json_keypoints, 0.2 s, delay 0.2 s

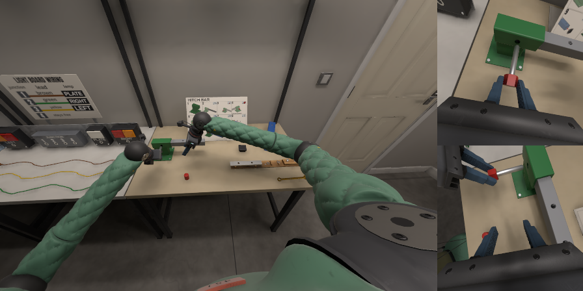R 748 -93 131, 19 47 -86, 93 -36 2, 55. L 777 62 101, 57 -20 -80, -33 -94 0, 29. Camera 141 -34 676, 69 -29 -66, -39 -92 0
{"right": {"points": [725.0, -148.8, 234.8, 713.3, -79.4, 130.7, 783.1, -106.0, 131.9]}, "left": {"points": [709.0, 86.4, 196.7, 769.1, 39.1, 101.0, 785.4, 85.1, 101.0]}}

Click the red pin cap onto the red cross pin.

{"right": {"points": [631.0, -188.5, 161.4, 635.1, -80.7, 96.9, 704.2, -108.9, 97.4]}, "left": {"points": [709.2, 86.3, 196.8, 771.1, 43.8, 101.3, 784.0, 80.4, 101.3]}}
